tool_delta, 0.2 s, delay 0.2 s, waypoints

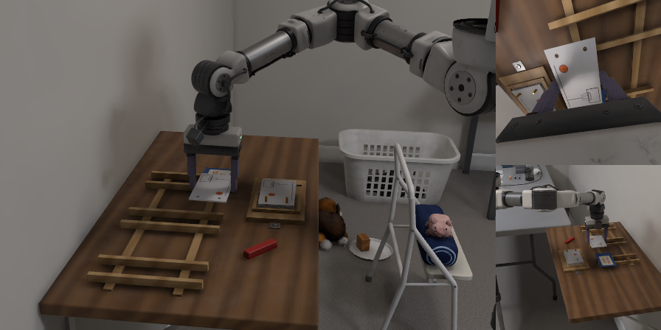R -65 535 1154, 0 100 0, -99 0 14, 75. Base. Camera 604, 1 39 92, 100 -1 0

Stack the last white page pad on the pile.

R453414500501501503496 B500500500
